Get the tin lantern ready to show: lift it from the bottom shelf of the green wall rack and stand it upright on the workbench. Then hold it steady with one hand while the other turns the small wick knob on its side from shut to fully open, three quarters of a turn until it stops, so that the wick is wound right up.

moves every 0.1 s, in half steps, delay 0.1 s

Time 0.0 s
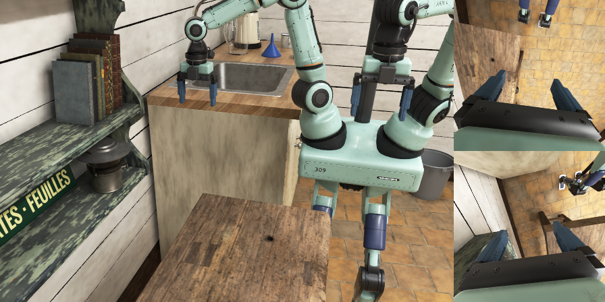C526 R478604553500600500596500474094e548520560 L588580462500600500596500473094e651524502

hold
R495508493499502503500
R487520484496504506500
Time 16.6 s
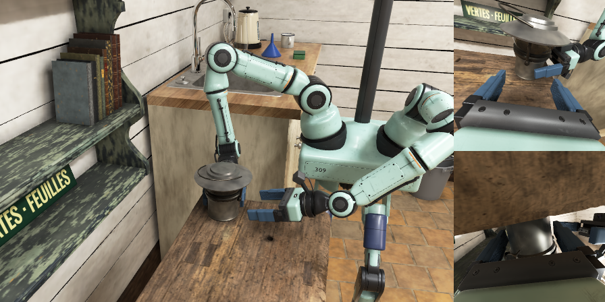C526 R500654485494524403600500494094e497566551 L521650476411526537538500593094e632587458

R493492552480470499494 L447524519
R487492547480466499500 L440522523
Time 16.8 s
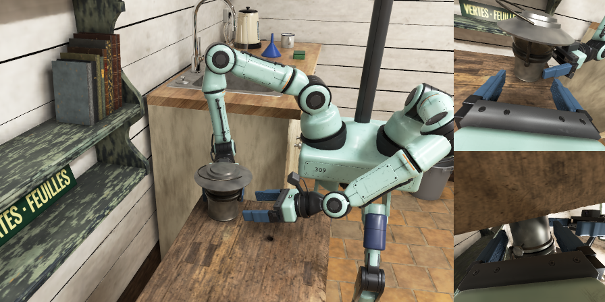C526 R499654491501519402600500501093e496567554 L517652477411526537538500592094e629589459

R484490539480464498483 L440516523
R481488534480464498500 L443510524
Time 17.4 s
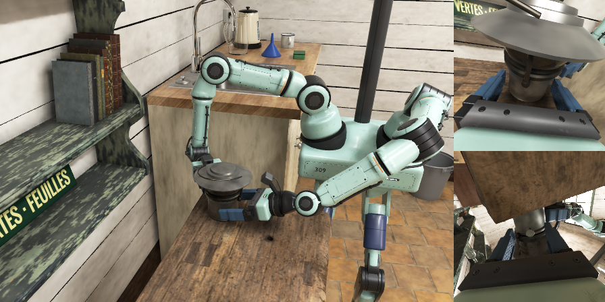C526 R494650500532501405595499532036e493577558 L501655484411526537538500592094e614596465

R499496503511496459500 L480500508
R500500500524500432500
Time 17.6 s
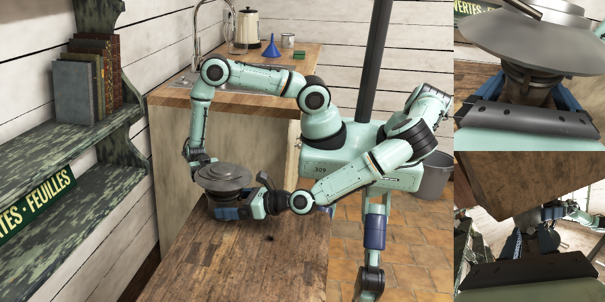C526 R494650500534500406593488534036e492578558 L498655485411526537538500592094e612596466

R499498498533500411500 L496500502500500500460
R499500498535500401500 L500500500500500500460
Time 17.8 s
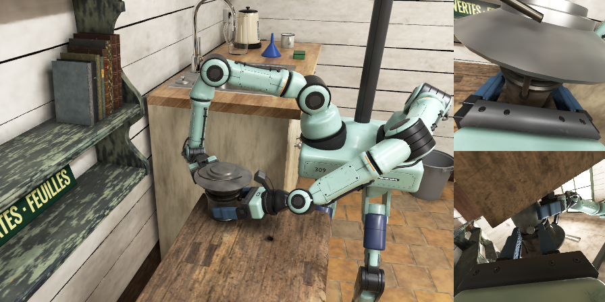C526 R494650500534500406589469532036e492578557 L498655485411526537538500593093e612596466

R500500500536500399500 L500500500500500500460
R500500500537500396500 L500500500500500500490
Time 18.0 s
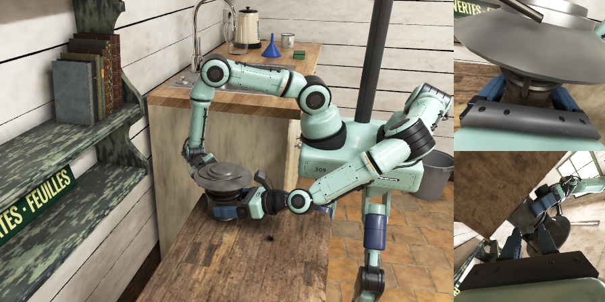C526 R494650500534500406569432525036e493578555 L498655485411526537538500592086e612596466

R500500500537500396500 L500500500500500500490
R500500500537500396500 L500500500500500500490
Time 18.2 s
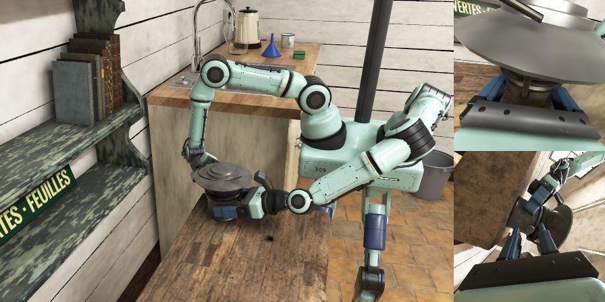C526 R494650500534500406550415518036e493577554 L498655485411526537538500592086e612596466

R500500500535500397500
R500500500537500396500e500500494
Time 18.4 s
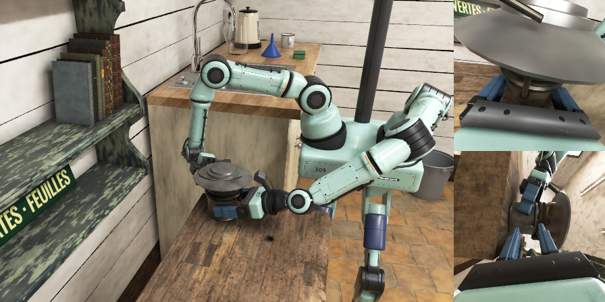C526 R494650500534500406520402507036e493577553 L498655485411526537538500592086e612596466

R500500500535500401500
R500500500530500416500
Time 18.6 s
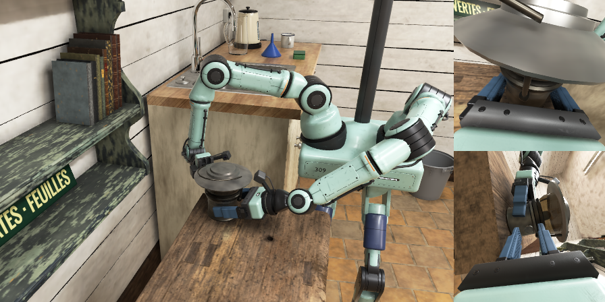C526 R494650500534500406487401495036e493578552 L498655485411526537538500592086e612596466

R500500500522500437500
R500500500513500464500
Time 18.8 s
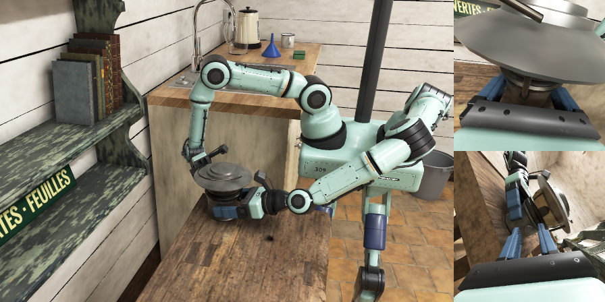C526 R494650500534500406462408486036e493577552 L498655485411526537538500592086e612596466

hold
hold
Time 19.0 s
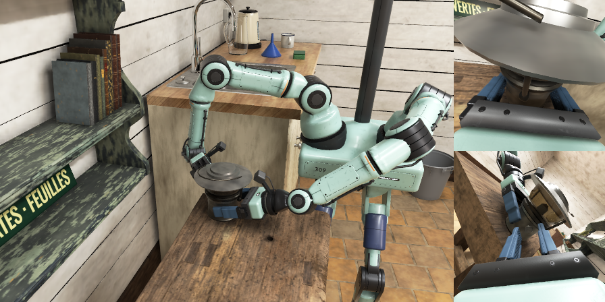C526 R494650500534500406453413483036e493577551 L498655485411526537538500592086e612596466

hold
R504500494498504501495
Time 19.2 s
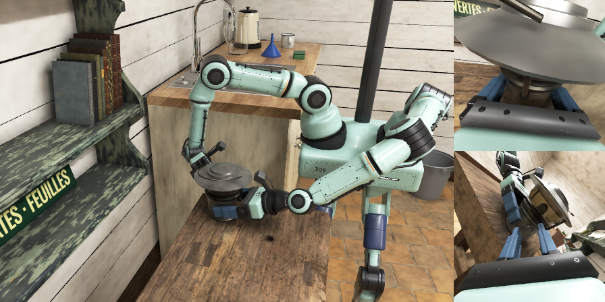C526 R494650500534500406453414483036e493577551 L498655485411526537538500592086e612596466

R508500488500506500492
R508500484500506500500
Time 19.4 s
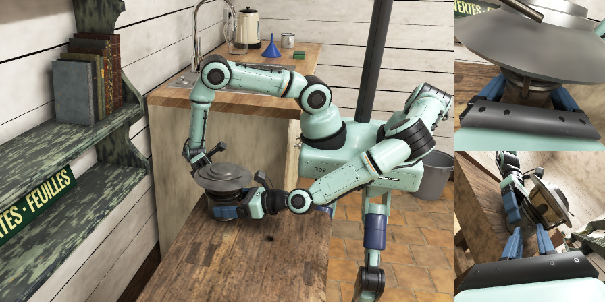C526 R494650500533500405453413484028e493577551 L498655485411526537538500592086e612596466

R507500486500506500500
hold
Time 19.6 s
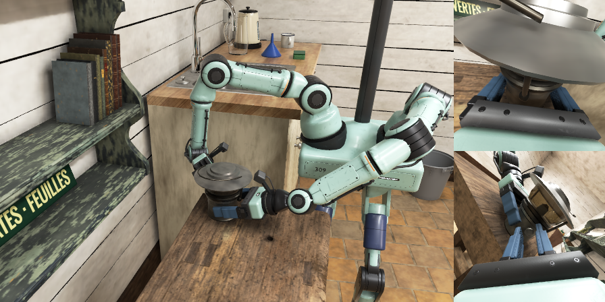C526 R495650498530500405452413485028e493577550 L498655485411526537538500592086e612596466

hold
hold
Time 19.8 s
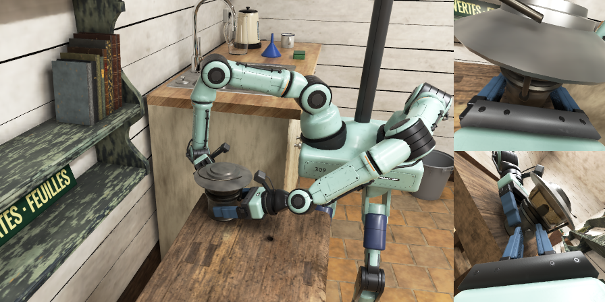C526 R495650498530500404452413485028e493577550 L498655485411526537538500592086e612596466

R499500498500500500472
hold
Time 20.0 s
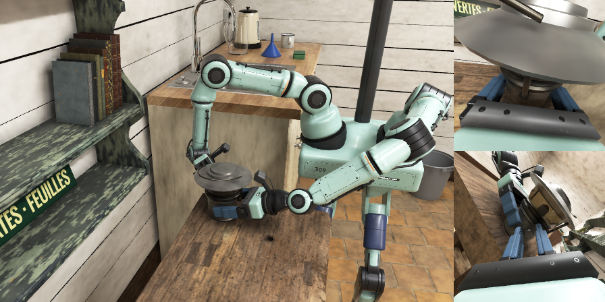C526 R495650498530500404452413485017e493577550 L498655485411526537538500592086e612596466

hold
hold
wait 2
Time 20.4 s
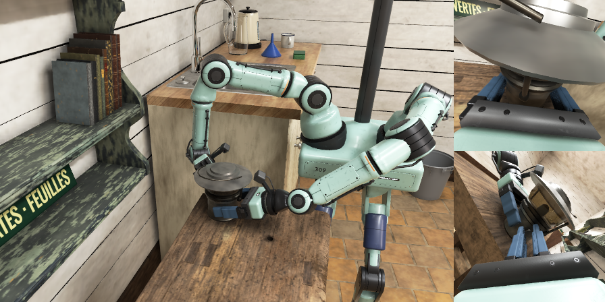C526 R495650498530500404452413485017e493577550 L498655485411526537538500593086e612596466

R500500500493500520500
R500500500486500545500
